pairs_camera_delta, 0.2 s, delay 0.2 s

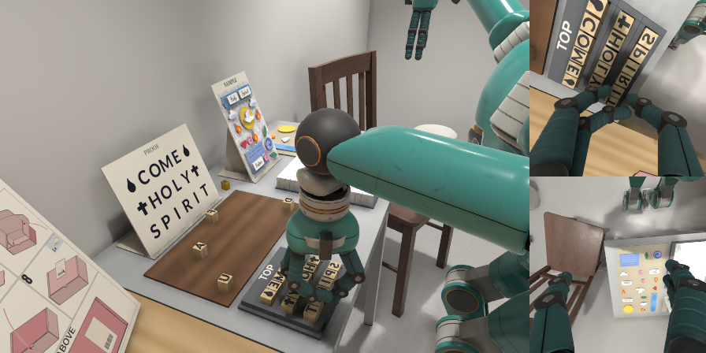R 390 -326 954, 4 88 47, -47 44 -77, 126, tips 0 -75 146, 12 74 147, -12 74 147. L 75 165 525, 3 87 50, 100 0 -5, 7, tips 0 21 145, 12 -16 147, -12 11 130. Base. Camera 1223, -4 -88 -47

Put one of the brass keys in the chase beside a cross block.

R: position x=+0 y=+0 z=+0 | L: position x=+19 y=-26 z=+17 rotation rx=-0.6 ry=+2.5 rz=+1.3 grip=+1 thumb thumb_x=+0 thumb_y=+0 thumb_z=+0 index index_x=+0 index_y=-1 index_z=+0 middle middle_x=+0 middle_y=+0 middle_z=+0 | base forward=+0 left=+0 turn_left=+0.0
